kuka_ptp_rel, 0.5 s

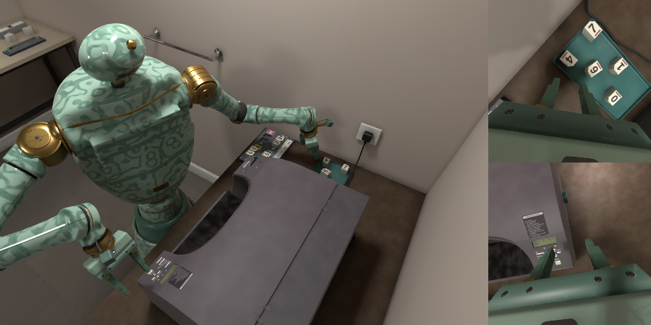R joints 68 58 -61 134 -153 98 19, 460 -195 270, 49 19 -85, 36 -93 0, 60. L joints -10 34 43 100 65 -107 56, 295 638 85, 22 26 -94, 78 -62 1, 38. Torso joints 326. Base. Camera 877 -134 1041, -56 38 -74, 58 81 -2

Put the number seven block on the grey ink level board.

R: PTP_REL {A1 0.16, A2 0.02, A3 0.07, A4 0.07, A5 0.10, A6 0.14, A7 -0.03}
L: PTP_REL {A1 31.60, A2 5.32, A3 -15.66, A4 -33.01, A5 -19.60, A6 -0.93, A7 33.19}
SET_torso({t1 -0.9})
